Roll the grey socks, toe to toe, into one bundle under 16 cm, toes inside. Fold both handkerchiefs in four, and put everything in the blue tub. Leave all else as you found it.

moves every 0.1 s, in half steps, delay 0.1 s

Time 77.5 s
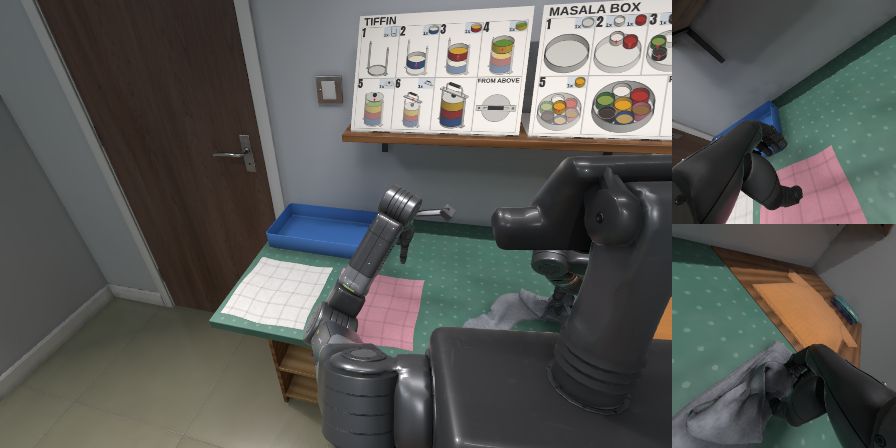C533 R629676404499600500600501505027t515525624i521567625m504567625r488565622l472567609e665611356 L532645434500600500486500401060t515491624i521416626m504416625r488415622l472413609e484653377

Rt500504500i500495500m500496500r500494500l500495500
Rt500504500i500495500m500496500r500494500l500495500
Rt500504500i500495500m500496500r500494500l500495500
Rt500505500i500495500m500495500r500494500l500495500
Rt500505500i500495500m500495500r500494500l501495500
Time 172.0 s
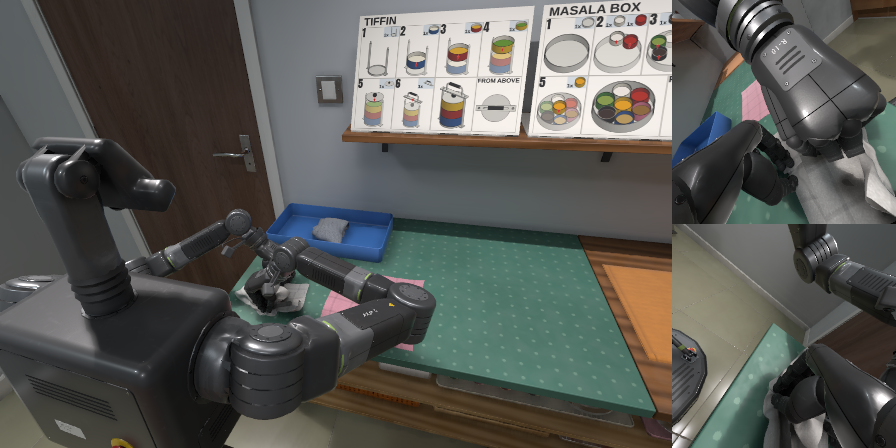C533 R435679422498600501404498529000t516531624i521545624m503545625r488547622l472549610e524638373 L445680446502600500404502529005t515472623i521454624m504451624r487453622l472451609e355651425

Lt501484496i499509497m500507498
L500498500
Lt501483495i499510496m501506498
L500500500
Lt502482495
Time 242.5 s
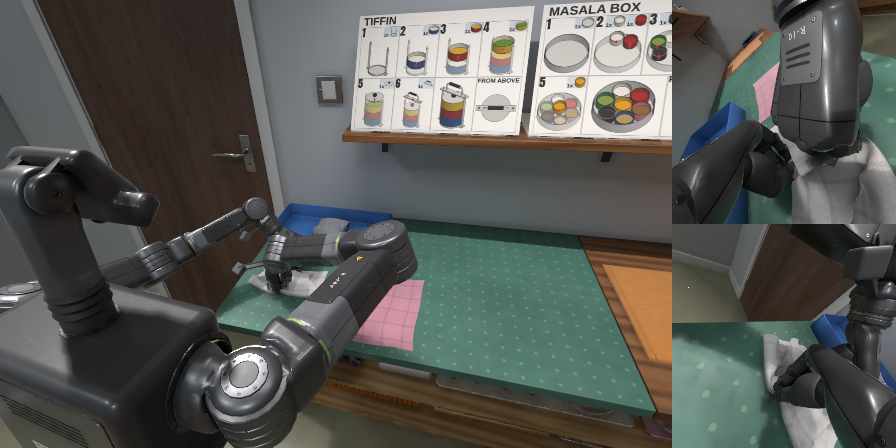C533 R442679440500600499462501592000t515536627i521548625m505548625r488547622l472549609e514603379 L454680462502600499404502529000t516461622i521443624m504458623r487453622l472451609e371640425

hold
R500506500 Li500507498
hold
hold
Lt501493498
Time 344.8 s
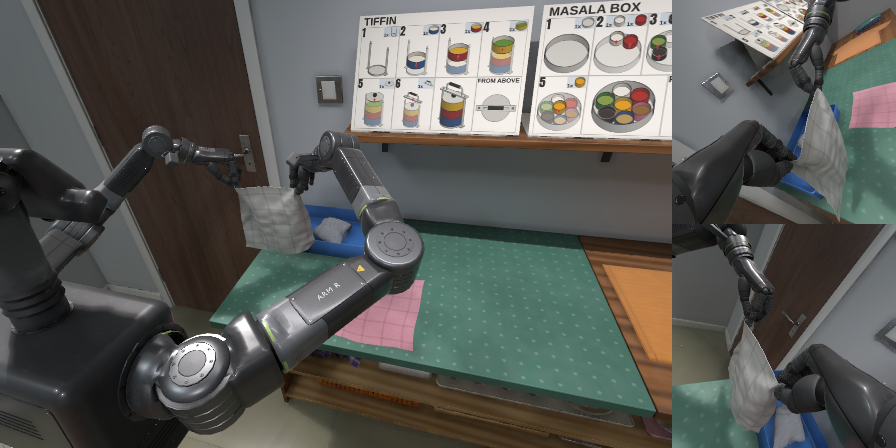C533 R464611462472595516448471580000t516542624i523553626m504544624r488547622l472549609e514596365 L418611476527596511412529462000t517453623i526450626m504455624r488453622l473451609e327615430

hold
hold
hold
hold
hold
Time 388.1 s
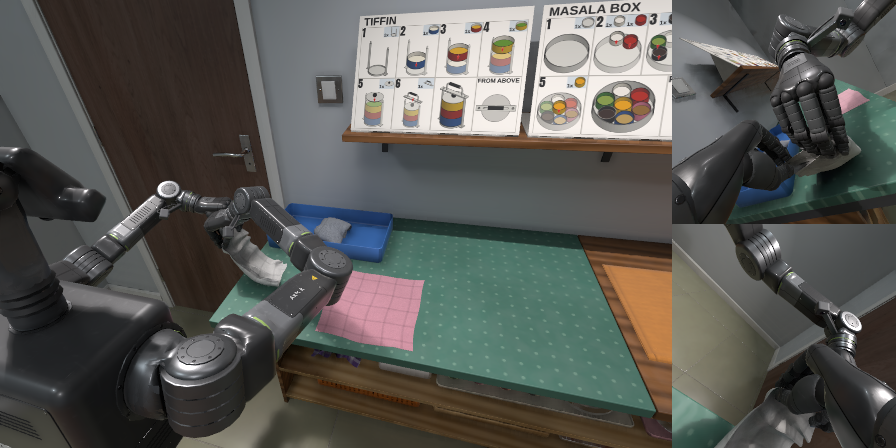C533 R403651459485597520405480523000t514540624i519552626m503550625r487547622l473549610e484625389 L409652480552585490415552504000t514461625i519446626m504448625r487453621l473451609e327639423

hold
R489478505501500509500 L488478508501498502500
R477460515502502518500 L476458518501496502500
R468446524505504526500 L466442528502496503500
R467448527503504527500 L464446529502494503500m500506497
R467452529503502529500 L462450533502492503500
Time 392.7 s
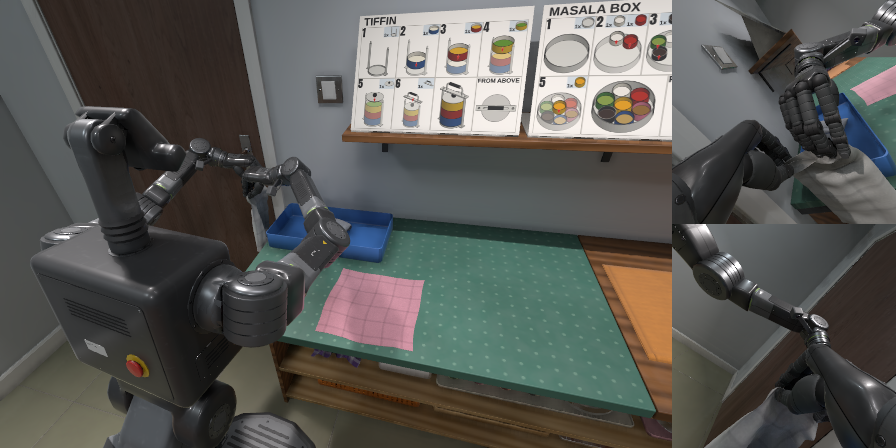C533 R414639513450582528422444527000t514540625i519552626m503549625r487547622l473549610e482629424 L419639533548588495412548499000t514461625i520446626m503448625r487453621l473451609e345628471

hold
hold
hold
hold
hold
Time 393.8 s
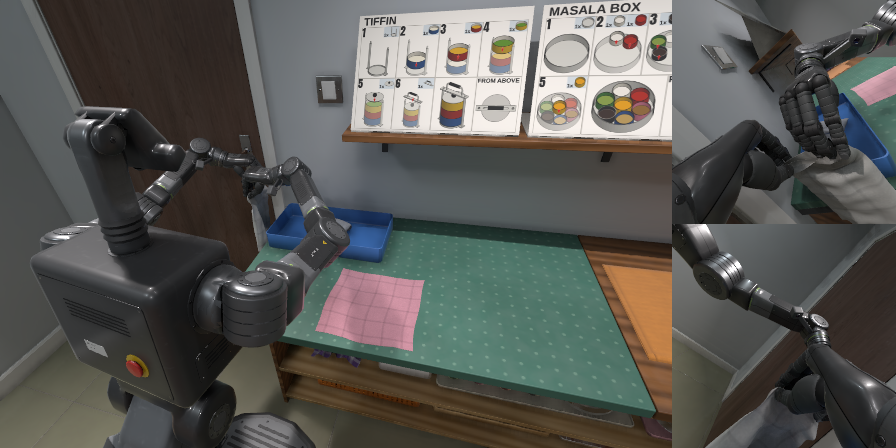C533 R415639513450582527422444527000t514540625i519552626m503549625r487547622l473549610e482629424 L420639533548588495412548499000t514461625i520446626m503448625r487453621l473451609e345628471

hold
R503498498502500499500
hold
hold
hold
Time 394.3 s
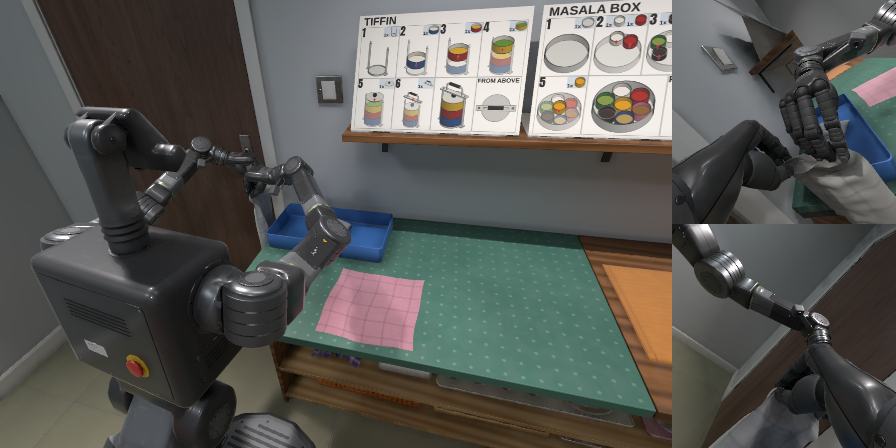C533 R416639513450582528422444527000t514540625i519552626m503549625r487547622l473549610e483628424 L421638533548588495412548500000t514461625i519446626m503448625r487453621l473451609e346627471

hold
B500498500
B501489500
B502477500
B504464500
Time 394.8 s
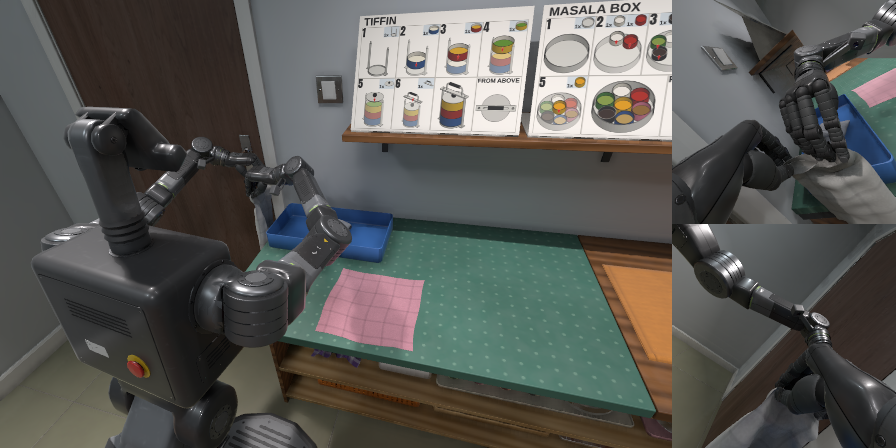C533 R416639513451582528422444527000t514540625i519552626m503549625r487547622l473549610e484628424 L421638533548587495412548499000t514461625i519446626m503448625r487453621l473451609e347627470

B505452500
B505444500
B506437501
B506434501
B506435501
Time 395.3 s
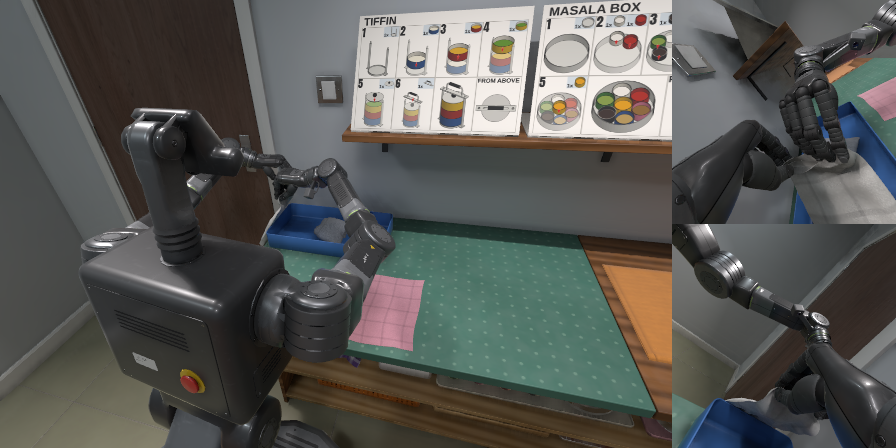C533 R445639504450582528422444527000t514540625i519552626m503549625r487547622l473549610e509628416 L450638524548588495412548499000t514461625i519446626m503448625r487453621l473451609e371627463

B506438500
B506443500
B505451500
B503461500
B502474500
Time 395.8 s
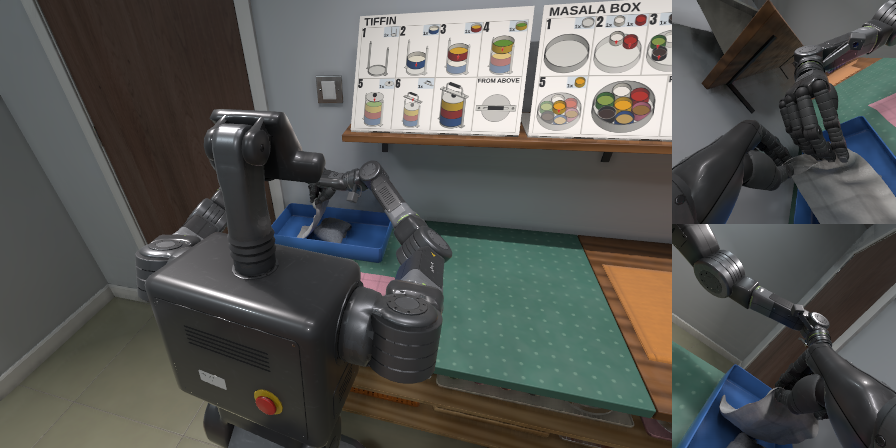C533 R473639496450582528422444527000t514540625i519552626m503549625r487547622l473549610e538628408 L478638515548588495412548499000t514461625i519446626m503448625r487453621l473451609e401627454

B501487500
hold
hold
hold
hold
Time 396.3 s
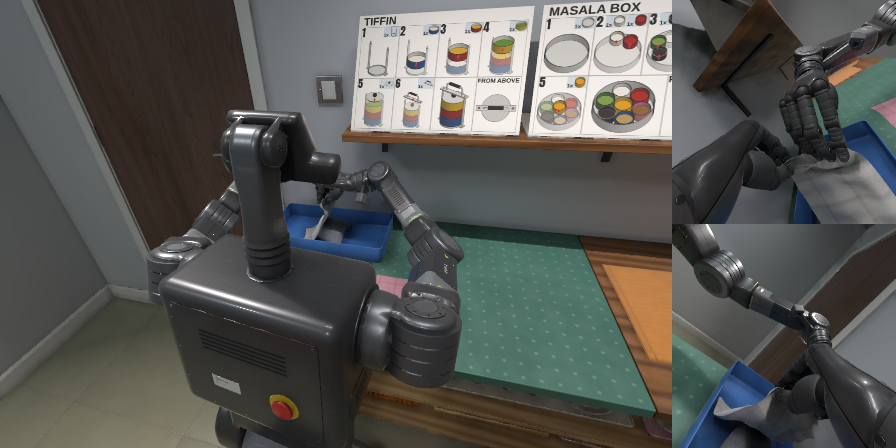C533 R477639494450582528422444527000t514540625i519552626m503549625r487547622l473549610e545628405 L482638514548588495412548499000t514461625i519446626m503448625r487453621l473451609e407627452

hold
hold
hold
R498498497
R502498496 L502498496
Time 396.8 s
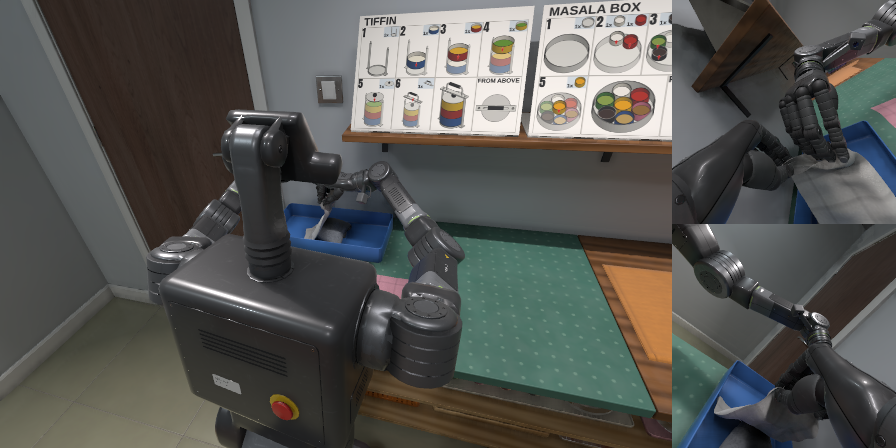C533 R477639494450582528422444527000t514540625i519552626m503549625r487547622l473549610e545628405 L483638514548588495412548499000t514461625i519446626m503448625r487453621l473451609e408627452

R522498490 L522498493
R544498487 L544498487
R559500485 L560498482
R560500482 L563498482
R560500482 L558500483
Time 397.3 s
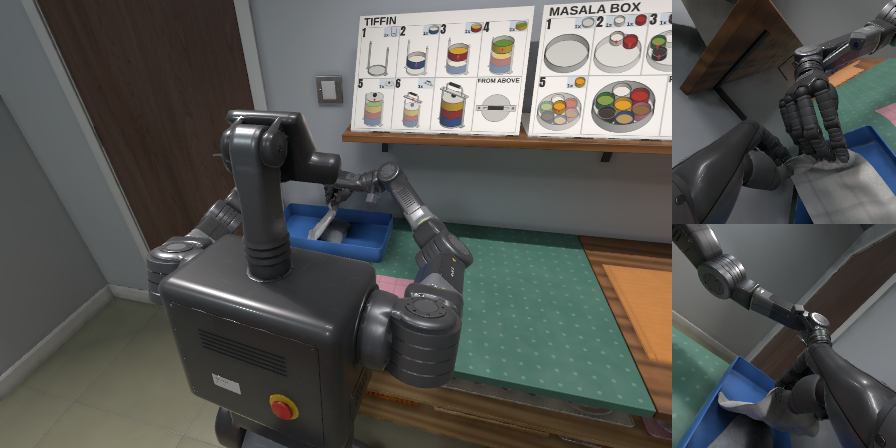C533 R486640493450582528422444527000t514540625i519552626m503549625r487547622l473549610e549629403 L491638512548588495412548499000t514461625i519446626m503448625r487453621l473451609e411628452

R558498483 L557500484
R558500483 L558500483
R558502483 L561502484
R558504483e531502482 L560504482
R558506483e530500480 L558506483
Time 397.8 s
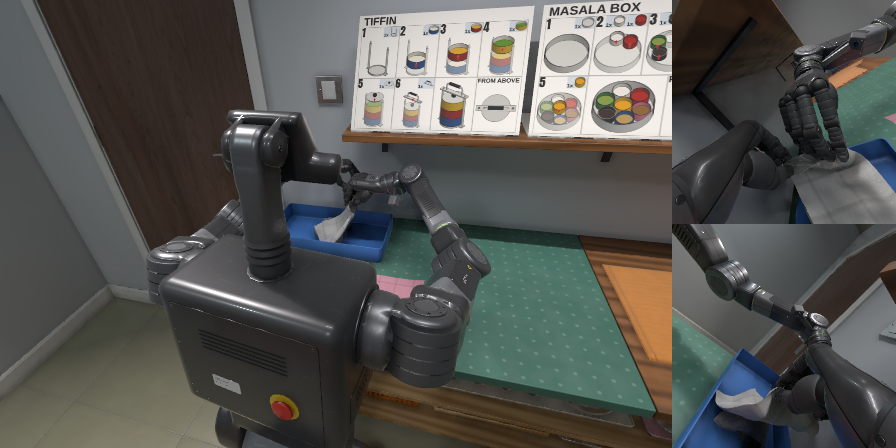C533 R500640489450582528422444527000t514540625i519552626m503549625r487547622l473549610e557631399 L505639509548588495412548499000t514461625i519446626m503448625r487453621l473451609e419628452

R557510481 L557510481
R557512481 L556512482
R554516481 L554518481
R553516482 L553516482
R544516483 L544516483
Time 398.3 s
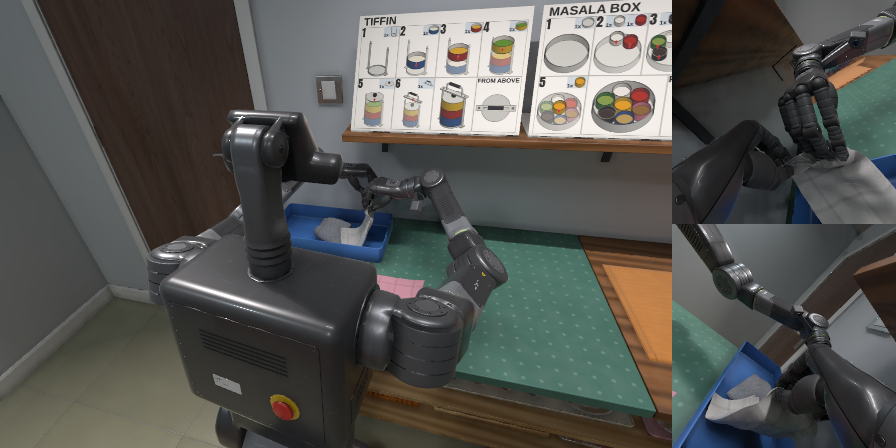C533 R514644485450582528422444527000t514540625i519552626m503549625r487547622l473549610e564633394 L519643505548588495412548499000t514461625i519446626m503448625r487453621l473451609e428629451

R536512486 L536512486
R521506491 L521506491
L507500496
hold
hold
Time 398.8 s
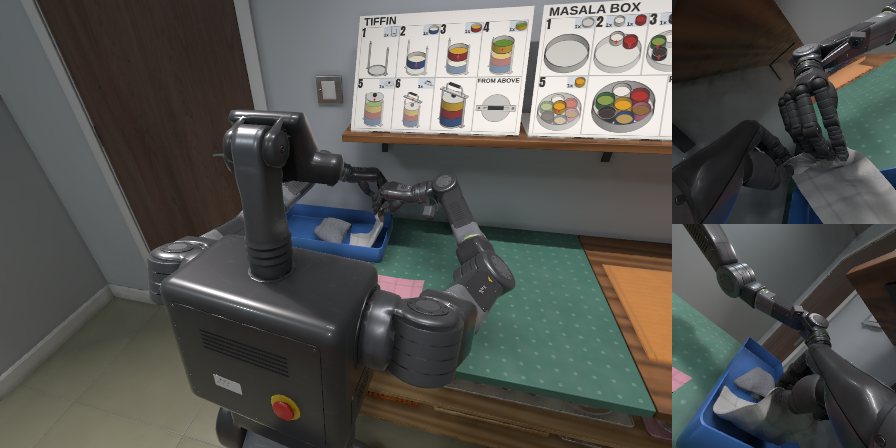C533 R520646483450582528422444527000t514540625i519552626m503549625r487547622l473549610e567634391 L525645503548588495412548499000t514461625i519446626m503448625r487453621l473451609e433630450

hold
hold
R496496498 L496496498
hold
hold
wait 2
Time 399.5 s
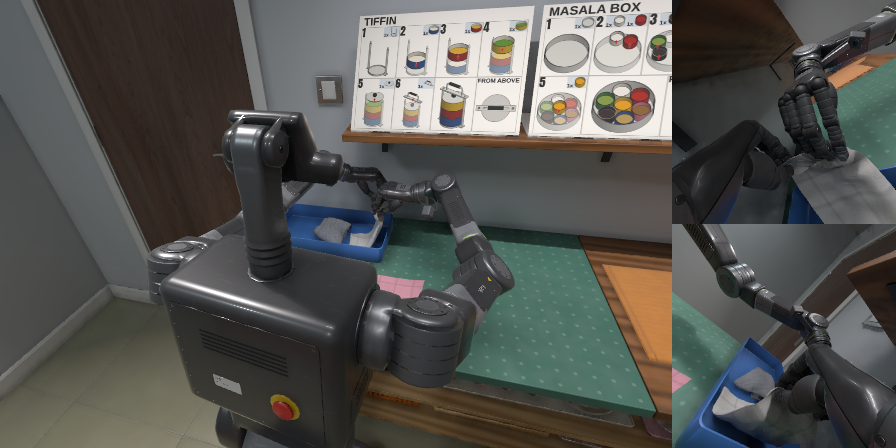C533 R519646484450582528422444527000t514540625i519552626m503549625r487547622l473549610e567634391 L525645503548588495412548499000t514461625i519446626m503448625r487453621l473451609e432630450

R505512489498496494500 L508512490501500502500e502500499
R512524482498492487500 L514526481502500506500
R516532477497490481500 L518534476503500508500
R514532478497490481500 L516534477503498508500
R510534479496488479500 L512538478502498506500
R502536482494488480500 L504540481501500509500
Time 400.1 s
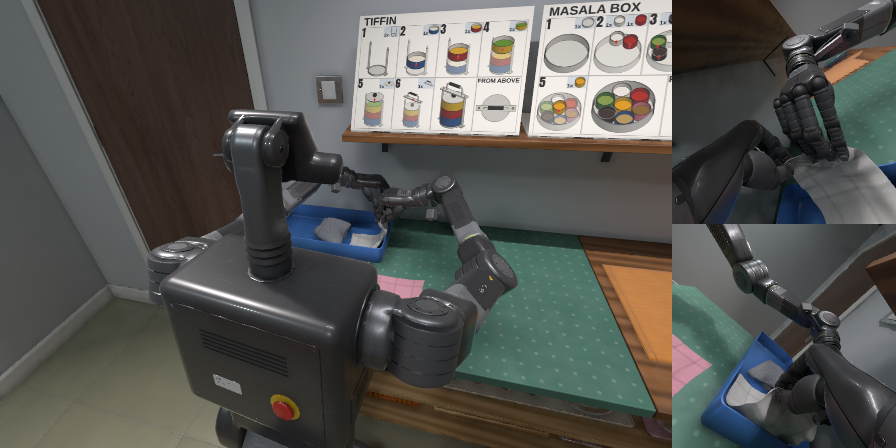C533 R522651481457587524416451523000t514540625i519552626m503549625r487547622l473549610e568634391 L527650500545589496410545500000t514461625i519446626m503448625r487453621l473451609e433632449

R491532487495488477500 L489536488501502509500
R478530493495490477500 L478532493499502510500
R467524500495490477500e479478526 L467526500498502508500
R460518505493492478500 L460520505498502508500
R458516509495492477500 L458516509500504507500
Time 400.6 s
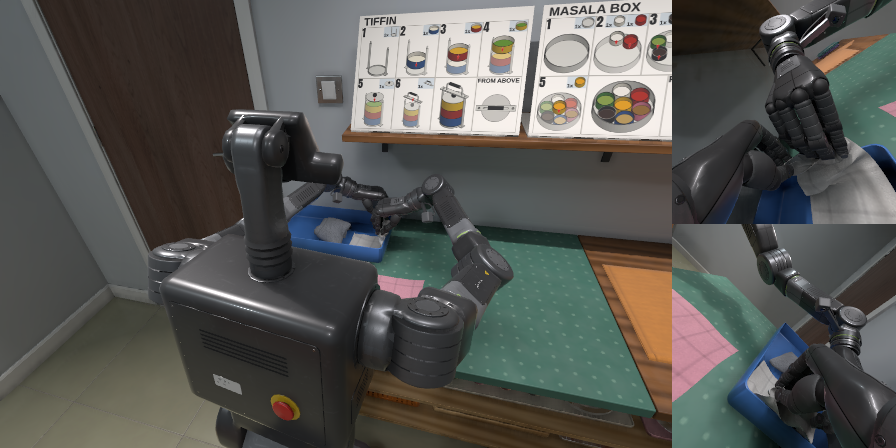C533 R520661478473595516406470516000t513540624i519552626m503549625r487547622l473549610e566631394 L525661497537593496407537500000t514461625i519446626m503448625r487453621l473451609e431636448

R457516507496494479500 L458518509500504507500
R458520506495496482500 L459518508499504506500
R458520506495496482500 L459520508498502508500
R458522506495496482500 L463522505498502508500
R458522506495496482500 L463524505500502507500
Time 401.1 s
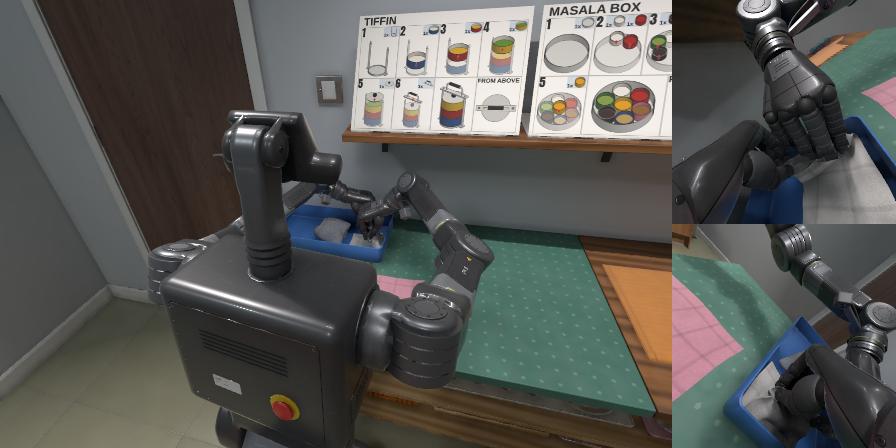C533 R511666480488599510402487512000t513540624i519552626m503549625r487547622l473549610e557627400 L515666500532595495405532503000t514461625i519446626m503448625r487453621l473451609e426636449

R461522507496496483500 L463524505500502507500
R461522507497496485500 L466522506500502507500
R464522504498498487500 L467522505498502508500
R471520503499498488500e467488515 L473520503
R484510501 L484510501
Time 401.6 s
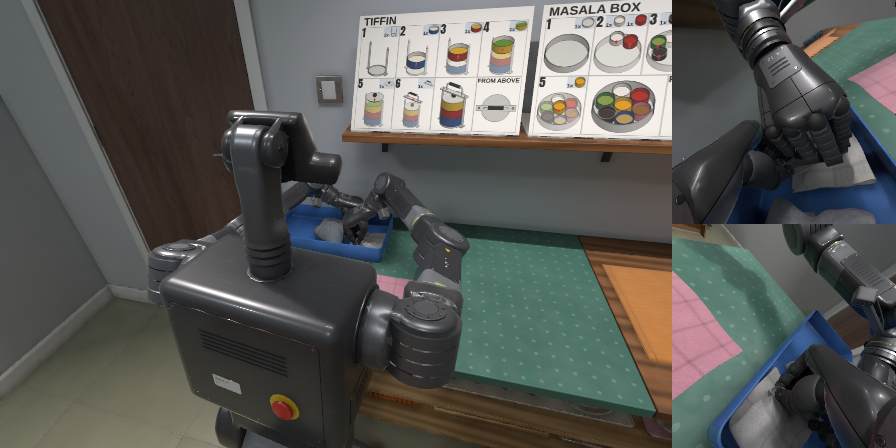C533 R502672482502600507400501509000t513540624i519552626m503550625r487547622l473549610e546625406 L506672502526596493404526504000t514461625i519446626m503448625r487453621l473451609e423637449

hold
hold
hold
hold
hold
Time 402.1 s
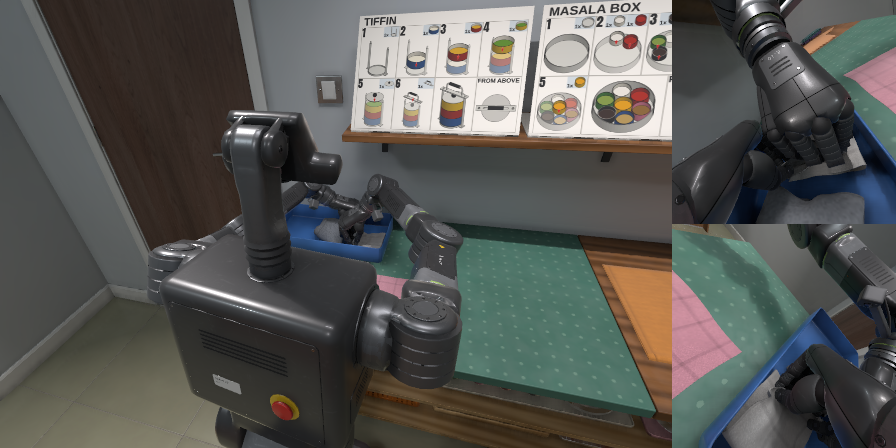C533 R500674482505600507400504509000t513540624i519552626m503550625r487547622l473549610e544624407 L504674502525597493403525504000t514461625i519446626m503448625r487453621l473451609e422638448

R502498496
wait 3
Rt504523490 Lm501505497
R501496497t503514494i502491497m501501499r499506501l498506501 L502496496t502486494i501507497m501499499r500494501l498494501
R501494497t502496499i502510501m501513501r499515501l498513501 Lt501504498i502493499m500488500r499482502l498484501
Rt501483500i502518500m501519501r499522500l499519500 L501494497t501516500i501482500m500483500r499479501l499478501
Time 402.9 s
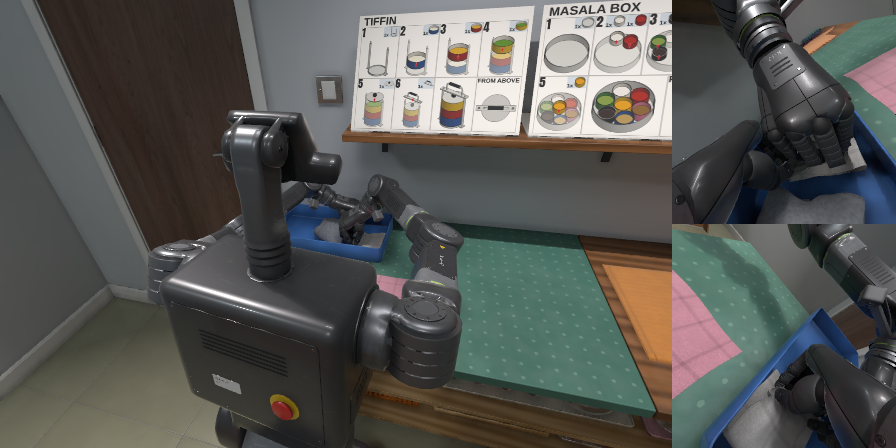C533 R500674482505600507400504509000t514540624i520553626m504551625r487550622l472552610e545624407 L504674502525597493403525504000t515460624i520445626m504446625r487450622l472448610e422638448

R499494496t501480501i500520500m500515500r500516499l501519499 L501494497t500520501i500482500m500484500r500480500l501481499
R499492496i500513499m500511500r501509499l501512499 L499490498t500515501i500488500r501491499
R490478499500502500500t500494500r501505500l501506499e494484506 L488478501501498502500t500506500i500497499r501496499
R481462500499504503500i500500499e496470508 L478460503501496502500t500501500e477482508
R479450494501508504500 L471446500501492502500e462480508
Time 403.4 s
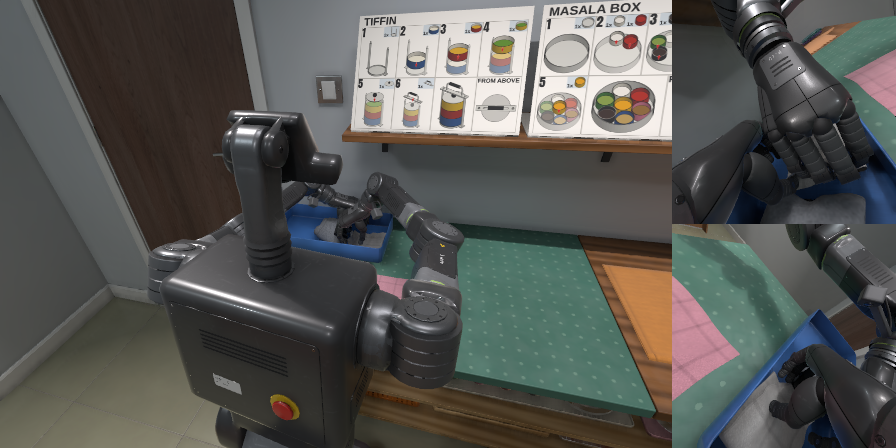C533 R499671482505600507401504509035t515522624i521572626m504571625r487571622l472573609e545623407 L503671503524597493403525503035t515478624i521428625m504428625r487428622l472426609e421637449

R487446484500514507500 L471440495503488501500
R504454466499524510500 L471446485503482501500
R517464450501532512500 L473454477503480501500
R526476437498536511500 L471464471503478501500
R526480435498538511500 L473468470503476501500
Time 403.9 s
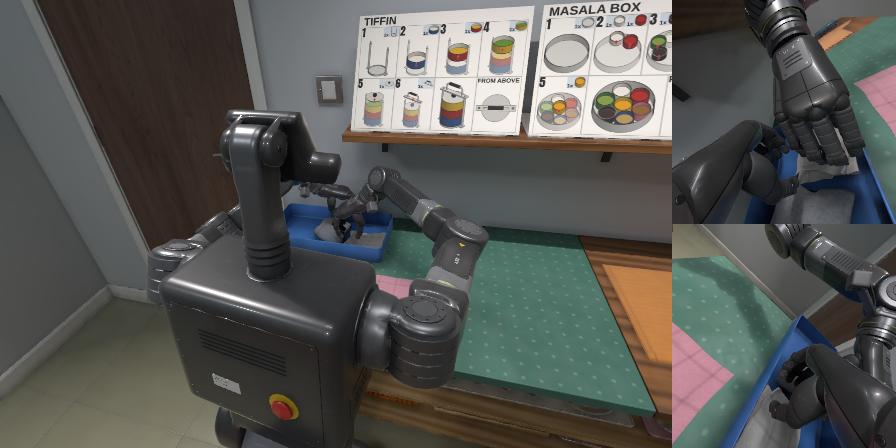C533 R498661476499600506404497527035t515521624i521571625m504572626r487572622l472574609e556620403 L495659500524597499403524491035t515478624i521428625m504428625r487428622l472426609e408635449

R526482435498538511500 L472472468503476501500
R526482435498538511500 L472472468503476501500
R523484441498534508500 L474474472504480499500
R518488452497528507500 L479478476503482501500
R512492471498516504500 L488486486
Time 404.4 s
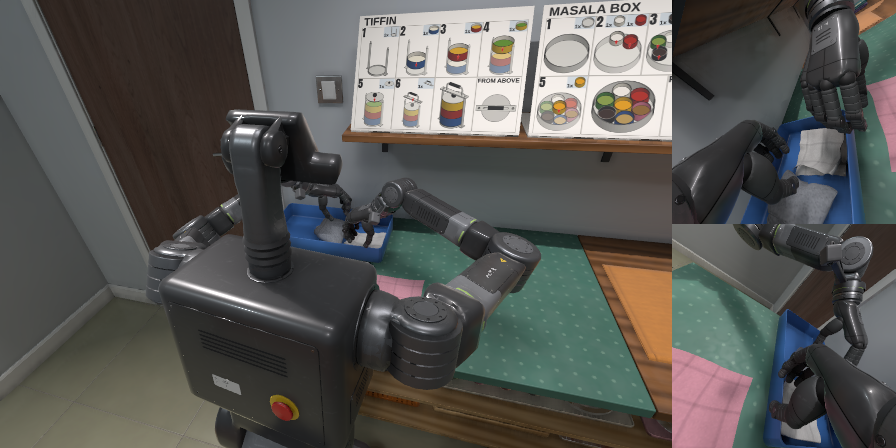C533 R504657461493600506417491555035t515521624i521571625m504572626r487572622l472574609e576621388 L489653494524597506407524474035t515478624i521428625m504428625r487428622l472426609e394635446

hold
L501498497500500500500
hold
hold
hold
B496501500
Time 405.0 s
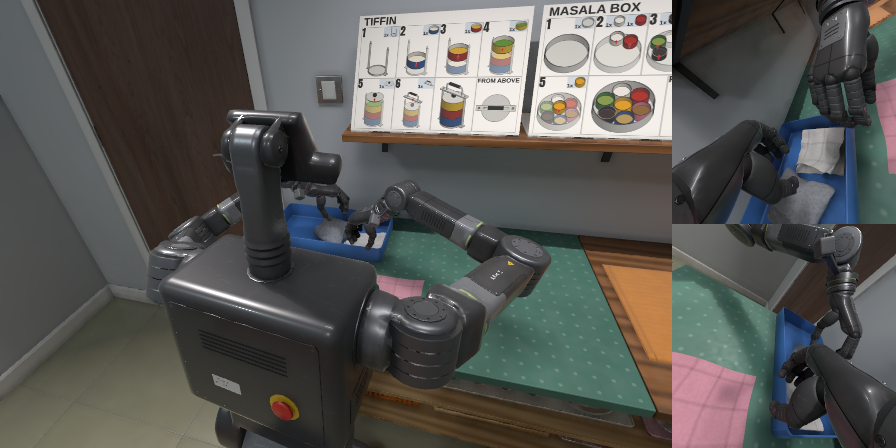C533 R505656459492600506420490559035t515521624i521571625m504572626r487572622l472574609e579621385 L488651493523597507408524471035t515478624i521428625m504428625r487428622l472426609e391635445

B484501499
B469502497
L496492491 B455502496
B446503495
B446503496
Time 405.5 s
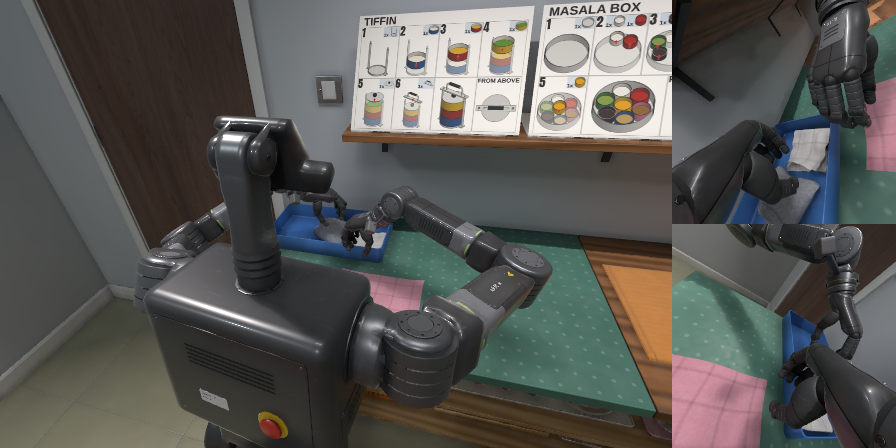C533 R501657449492600506420490559035t515521624i521571625m504572626r487572622l472574609e575621374 L484652483523597507407524472035t515478624i521428625m504428625r487428622l472426609e386635435

B452503496
B465502497
B481501498
R503502505
hold
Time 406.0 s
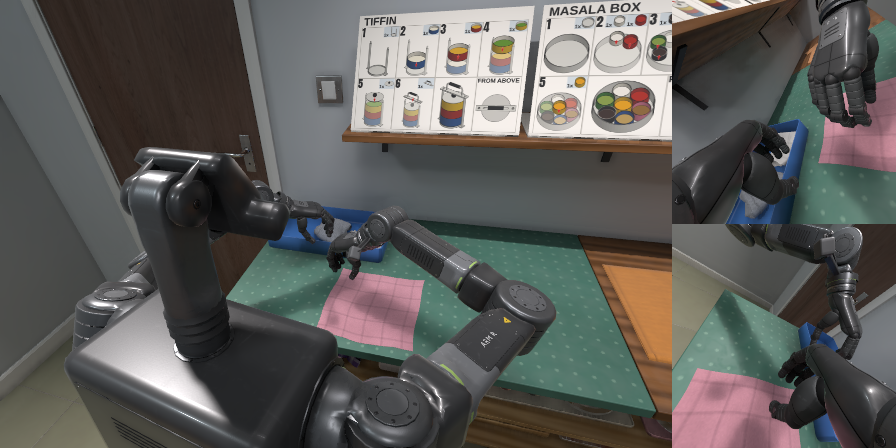C533 R492656428493600506421490560035t515521624i521571625m504572626r487572622l472574609e565621354 L475651462524597507407525473035t515478624i521428625m504428625r487428622l472426609e379635417

hold
hold
hold
hold
hold
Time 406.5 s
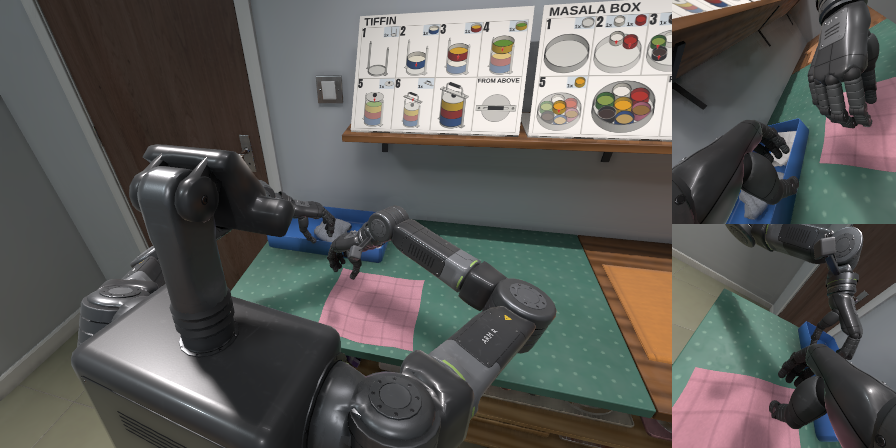C533 R493656429492600506421490560035t515521624i521571625m504572626r487572622l472574609e566621354 L476651463523597507407524473035t515478624i521428625m504428625r487428622l472426609e379635417

hold
hold
hold
R502498496500502500500i500501500r500501500l500501500 L501498494500498500500t500501500i500499500m500499500r500498500l500499500
R513502494500512500500t500494500i500506500m500506500r500507500l500506500 L504504488498492501500t500507500i500493500m500493500r500493500l500493500
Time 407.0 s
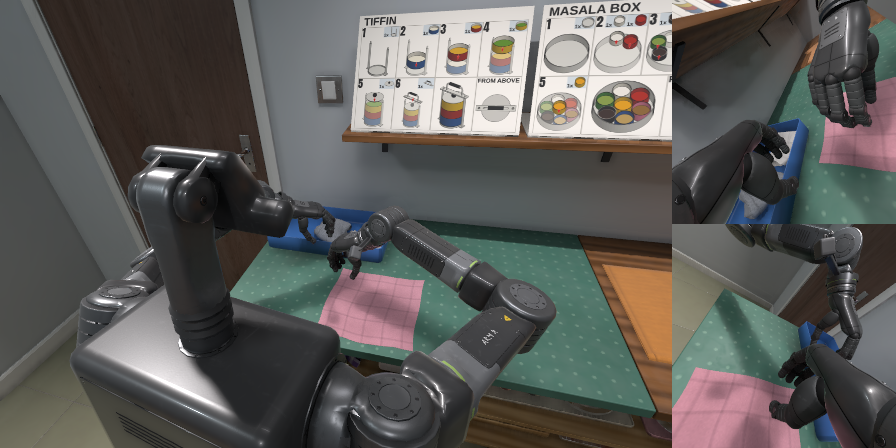C533 R493656429492600506421490560035t515521624i521571625m504572626r487572622l472574609e566621354 L476652463523597507407524473035t515478624i521428625m504428625r487428622l472426609e379635417

R528508491499522498500t500489500i500512500m500512500r500512500l501509500 L507512478498482504500t500512500i500488500m500488500r500488500l501490500
R541514485497532499500t500487500i500514500m500514500r500513500l500513500 L511518469496474505500t500513500i500487500m500487500r500487500l501488500
R545516485497538499500l500510500 L513520465494470506500
R549516484497542499500t500495500i500504500 L512522463494468506500
R548516485497542499500 L515520464494468506500l500499500
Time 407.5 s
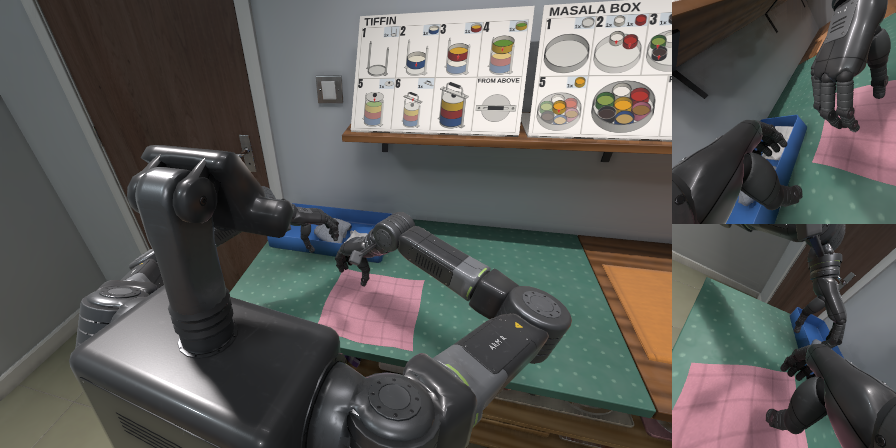C533 R498659427494600506431492572060t515510624i521585625m504584626r487585622l473587609e570622348 L477654459520598507411522460060t515491624i521415625m504415625r487415622l473413609e378636416

R549516484497542499500 L513522462494468506500
R548518485496542498500 L513522462494468506500
R548518485496542498500 L512522463494468506500
R548516485496542498500 L513522465493468507500
R548516485497540499500 L513522465493468507500
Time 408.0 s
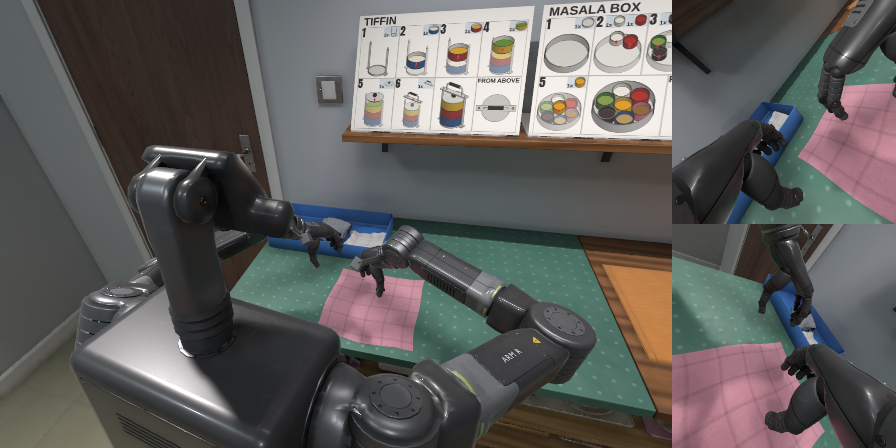C533 R511664424497600505465495593065t515507624i521587625m504587626r487587622l473590609e575623341 L481661450513599507426514435065t515493624i521413625m504413625r487413622l473411609e383641416

R548516485497540499500e510502479 L513522465496468508500
R548518485496542498500 L513522462496468508500
R548516485496542498500 L512520463494468506500
R545516485496540498500 L512520463494470506500
R545516485496538498500 L511520466494470506500
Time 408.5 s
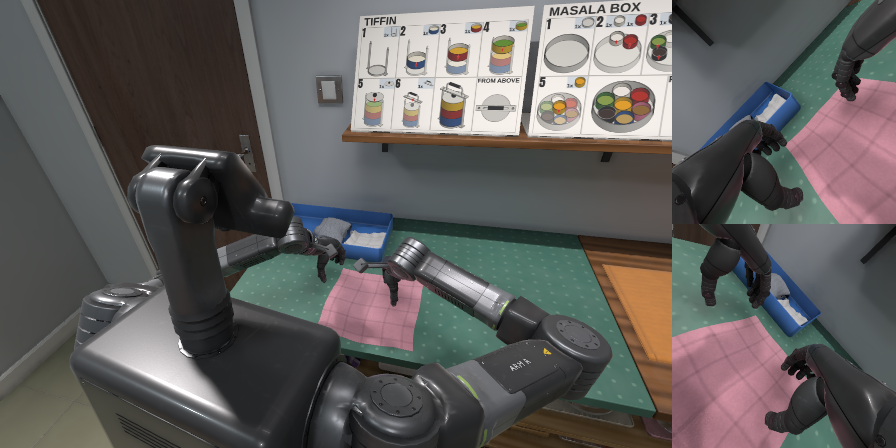C533 R524668420499600502499498600065t515507624i521587625m504587626r487587622l473590609e577625335 L484667441505600504446506416065t515493624i521413625m504413625r487413622l473411609e392646415

R540514488496536498500 L509520470494474506500
R534512490497532499500 L507518474496476505500
R526508492499524498500 L506512479498482504500
R522506493499518498500 L505508482498486504500e524502501
R511502495
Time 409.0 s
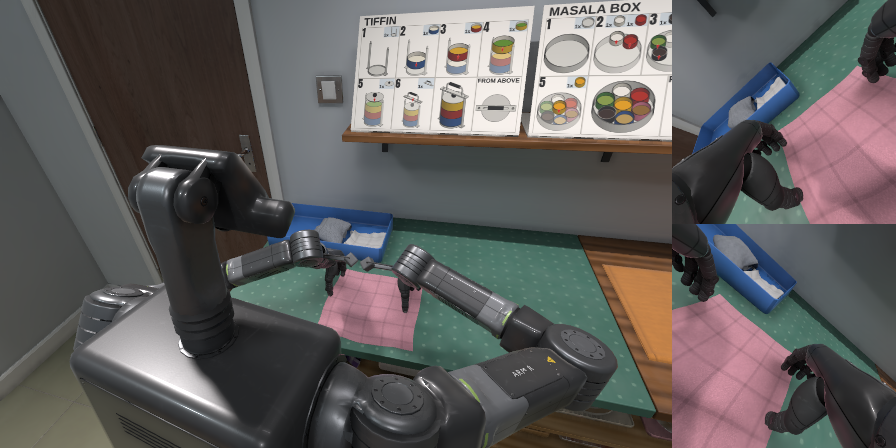C533 R533672418499600500526500597065t515507624i521587625m504587626r487587622l473590609e578627333 L486671435501600501464501407065t515493624i521413625m504413625r487413622l473411609e402650414

R503500498500504500500 L499500496498496501500
hold
hold
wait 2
L498500501
R497498499
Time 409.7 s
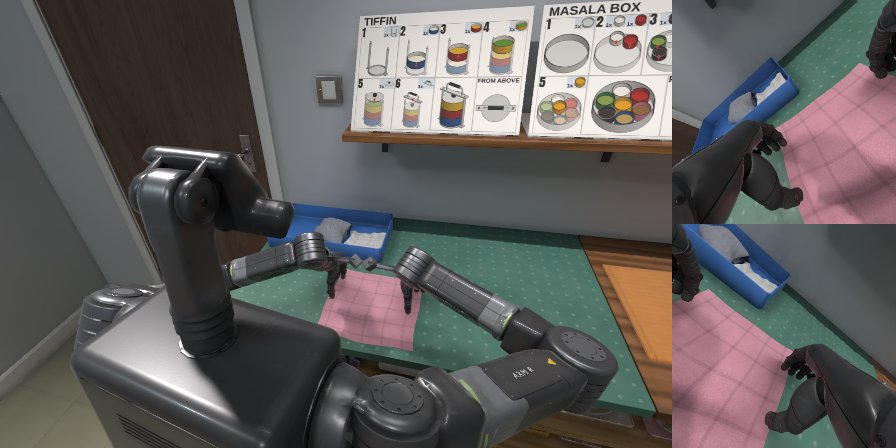C533 R535673417500600500532500595065t515507624i521587625m504587626r487587622l473590609e578627332 L486672433500600500469500405065t515493624i521413625m504413625r487413622l473411609e403649414

hold
hold
hold
R498516501 L497516499502500499500
R499532503 L496532498
R498542501502498499500e496514498 L498542497502498499500
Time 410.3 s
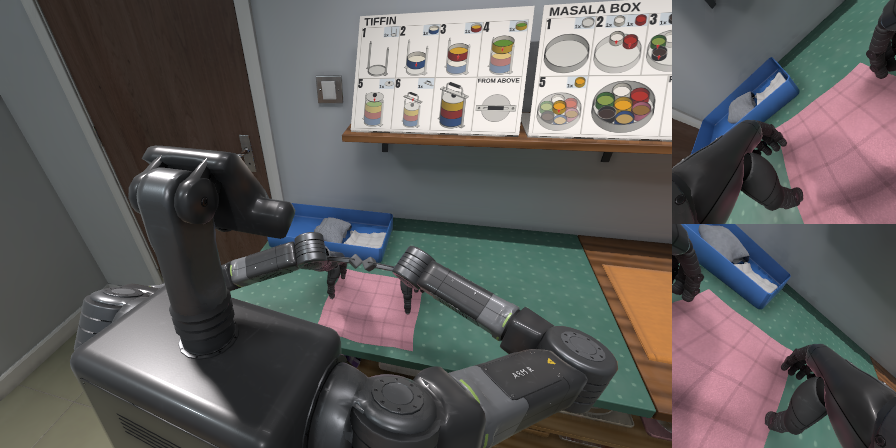C533 R535673417500600500532500595065t515507624i521587625m504587626r487587622l473590609e578627333 L486673434500600500469500405065t515493624i521413625m504413625r487413622l473411609e403650414

R498532501 L499532498
R500518500 L499518498
hold
L499504498
hold
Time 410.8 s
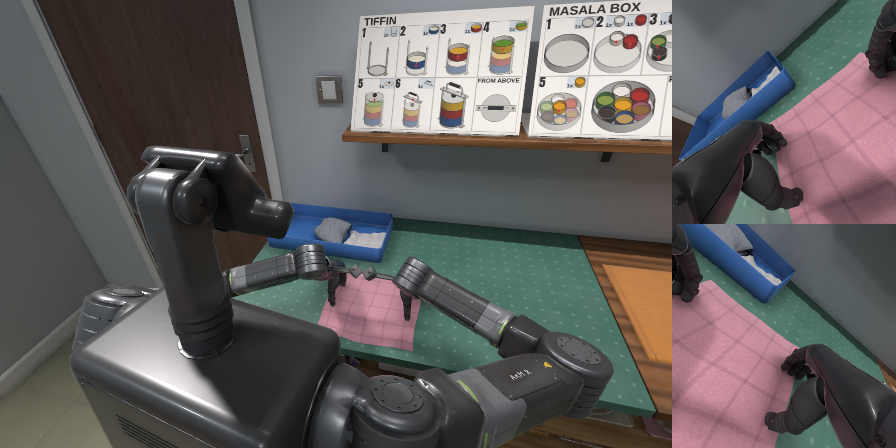C533 R535680418500600501531499595065t515506624i521587625m504586625r487587622l473590609e577630332 L486680433501600501469501405065t515493624i521413625m504413625r487413622l473411609e402653412

hold
R498504497t500506500i500495500m500495500r500496500l500496500 Lt500495500i500506500m500505500r500505500l500504500
L498504497
Ri500495500r500495500l500496500 Li500506500r500505500l500504500
Ri500495500m500495500r500495500l500496500 Lt500495500i500505500m500505500r500505500l500504500
Ri500495500m500495500r500495500l500495500 Lt500494500i500505500m500505500r500505500l500504500
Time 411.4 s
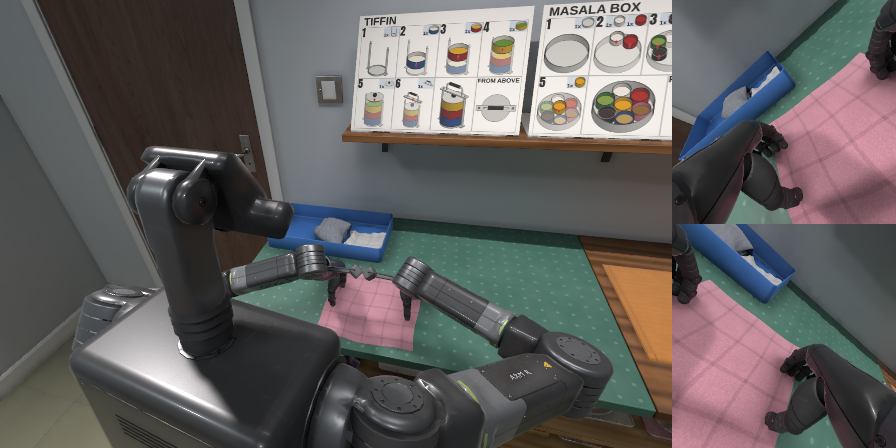C533 R535680418500600501531499595062t515507624i521582625m504585625r487583622l473585609e577630332 L486680433501600501469501405060t515493624i521419625m504415625r487417622l473415609e402653412

Rt500501500i500495500m500495500r500495500 Li500504500r500505500l500504500
Ri500495500m500495500r500495500l500496500 Li500504500m500505500r500505500l500504500
Ri500495500m500495500r500494500l500496500 Li500504500r500505500l500504500
Ri500495500m500495500r500494500l500496500 Lt501494500i500504500m500505500r500505500l500504500
Ri500495500m500495500r500494500l500496500 Li500504500m500505500r500505500l500504500
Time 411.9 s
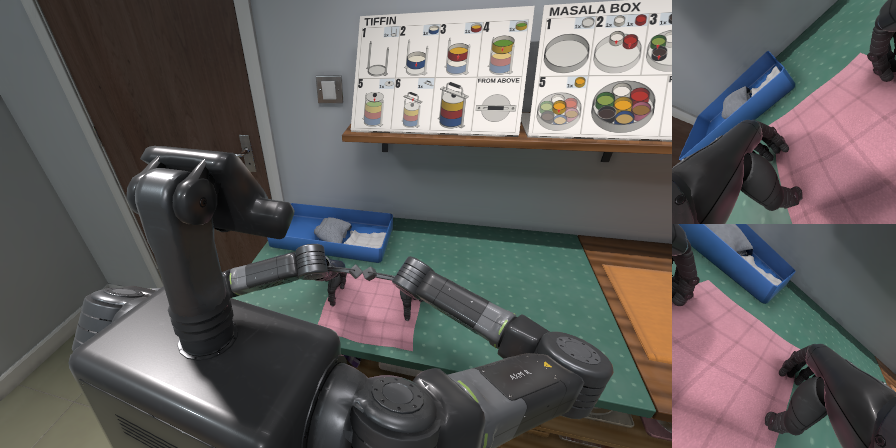C533 R535680418501600501531499595057t515506624i521574625m504582625r487575622l473578609e577630332 L486680433501600501469501405055t514492624i521426625m504418625r487425622l473422609e402653412

Ri500495500m500495500r500494500l500496500 Lt501493500i500504500r500506500l500504500
R498506494500500500500i500495500m500499500r500494500l500496500 L498504497502500499500m500505500r500505500l500504500
Ri500495500r500494500l500496500 Lt500493500i500503500m500505500r500506500l500504500
Ri500495500r500494500l500495500 Lt500498500i500503500m500505500r500506500l500504500
Ri500495500r500494500l500495500 Li500503500m500505500r500506500l500505500
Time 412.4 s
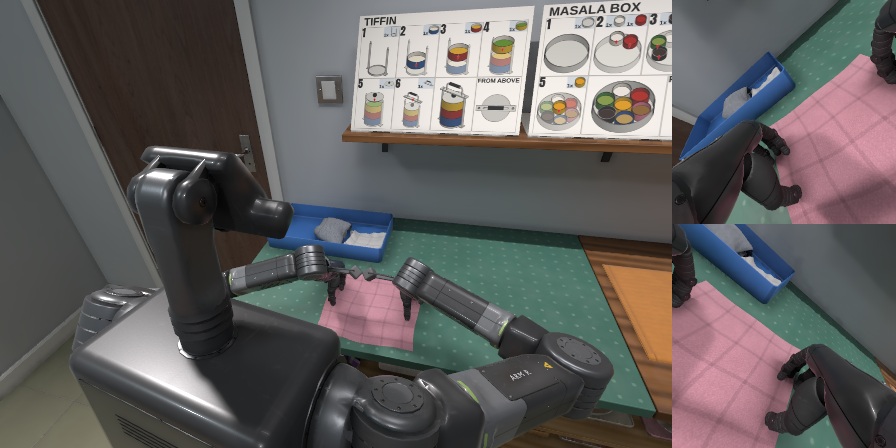C533 R535680418501600502531498595052t515507624i521566625m504582626r487565622l473572609e577630332 L486680433501600502469502405047t514489624i521431625m504422625r487434622l473428609e401653411

Ri500495500m500499500r500494499l500495500 Li500503500m500505500r500506500l500505500
Ri500495500r500494499l500495500 Li500503500m500505500r500506500l500505500
Ri500494500r500494500l500495500 Li500503500m500505500r500506500l500505500
Ri500493499l500495500 Li500503500m500505500r500506500l500505500
Rt500509500i500496498m500498499r500509500l500502500 Li500503500m500506499r500506500l500505500
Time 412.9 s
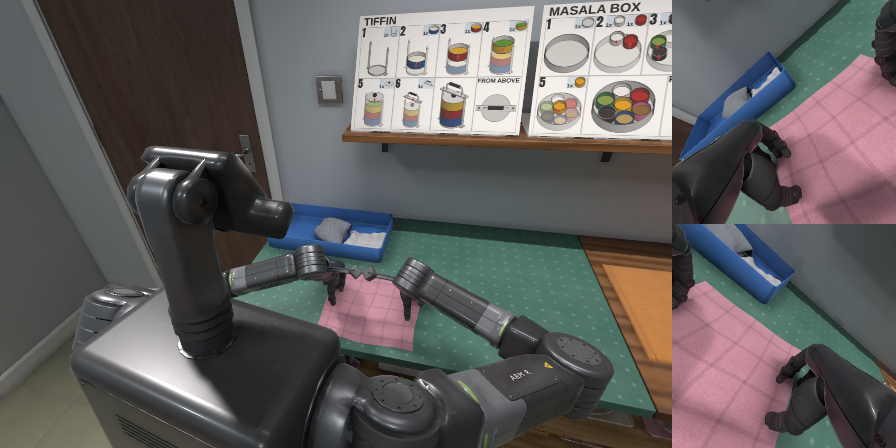C533 R535679418501600502531498595049t515507624i521561626m504581626r487556621l473564609e577630332 L486680433501600502470502405044t514490624i521436625m504427626r487443622l473436609e402653411

R497506495t501516499i500492497m500496499r500509500 L496504498i500503500m500501499r500506500l500505500
R497504495t501522498i499489496m500494499l500503500 L496502498i500504500r500506499l500506500
R499502498t502522498i499492498m500494500r500501500l500500499 Lm500498500l500506500
Rt502519497i499493498m500494499r500498500l500497500 Li500504500l500506500
Rt500497501i501503503m500498501r500494500l500495500 L499500498t500499500i500504500l500506500
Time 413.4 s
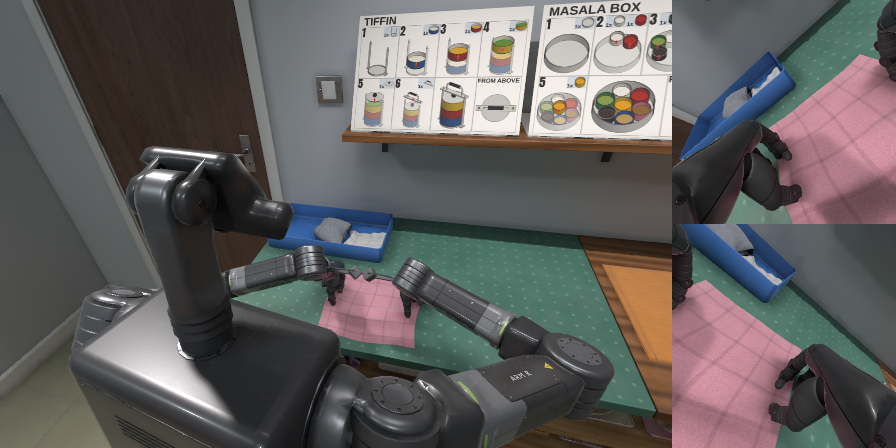C533 R535680417500600501531499595026t515522624i520550623m504575625r487563622l473565609e577630332 L486680433501600502470502405039t515489624i521441625m504429625r487452621l472445610e401653411

Ri501503503m500496501 L499500498i500504500
Ri501502503r500494500l500495500 Li500504500
Ri500497500m500495500r500494500l500495500 Li500505500
R499498498i500496499m500494500r500494500l500495500 L499498498i500506500
Rr500494500l500495500 Li500506499
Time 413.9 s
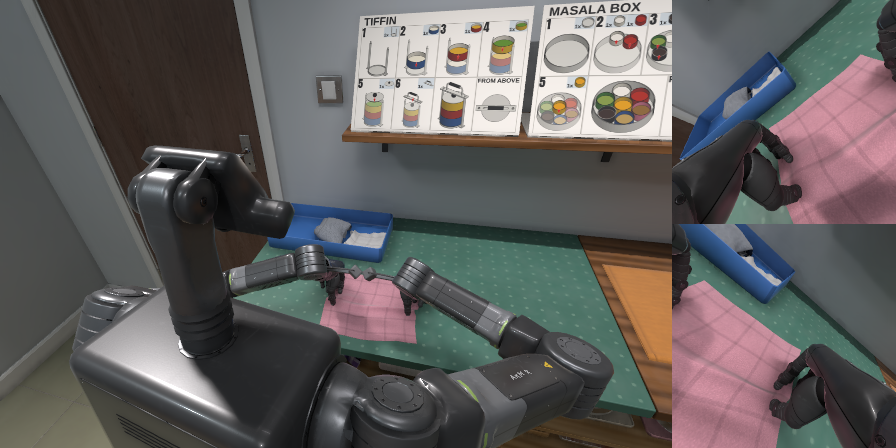C533 R535680418501600502531498595022t516523624i521550625m504570626r487555622l472558609e577630332 L486680433501600502470502405037t515489624i521445626m504428625r487453621l472451610e401653411

Rm500495500r500494500l500495500 Lt500494500i500506498r500498501l500499500
Rm500494500l500495500 Lt500487500m500501500r500492500l500492500
Rm500494500l500496500
Rm500494500 Lt501486498i500503499m500503499r500495500l500495500
Rm500494499 Lt501482496i499507497m500506499r500500501l500500499
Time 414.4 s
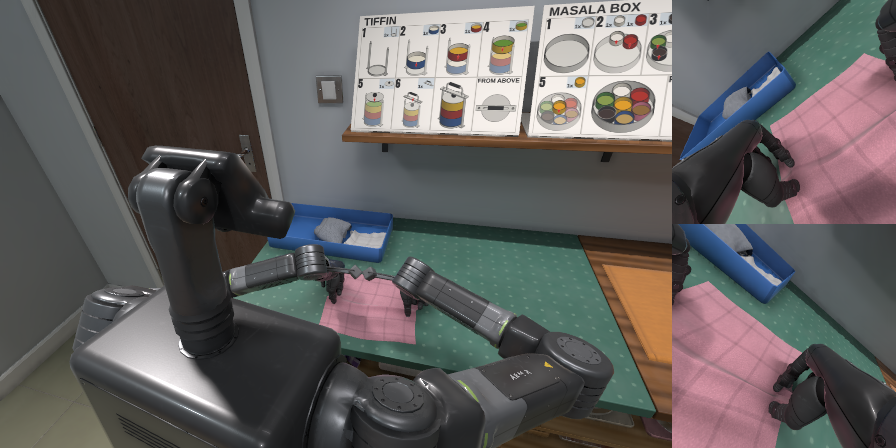C533 R535679418501600501531498595019t515520624i521547624m504562626r487547622l472550609e577630332 L486680433501600502469502405025t515480624i521452624m504429625r487447621l472445609e401653411

Ri500502501m500494499 Lt501481495i499510496m500507499r500502500l500502500
R499498498m500494500 Lt501485496
R499496498m500495500 L499496498t501487497i499508497m500504500r500503500l500502500
Rm500495500 Lt501488497m500503500r500503500l500503500
Rm500494499 Lt501489497m500504499r500504500l500504500
